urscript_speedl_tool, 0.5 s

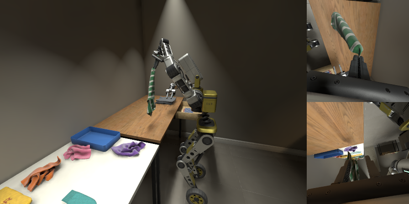R 171 394 1435, -29 50 -81, 94 0 -34, 39. L 13 36 1160, -37 88 31, -70 -48 53, 3. Base. Camera 1430, -1 29 96, 100 3 0

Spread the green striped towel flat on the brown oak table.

speedl(in_tool([0.000, 0.000, 0.000, 0.00, 0.00, 0.00]), a=5) # right
rq_move(164) # right
speedl(in_tool([0.000, 0.000, 0.000, 0.00, 0.00, 0.00]), a=5) # left
rq_move(255) # left
set_base([0.000, 0.000, 0.000])
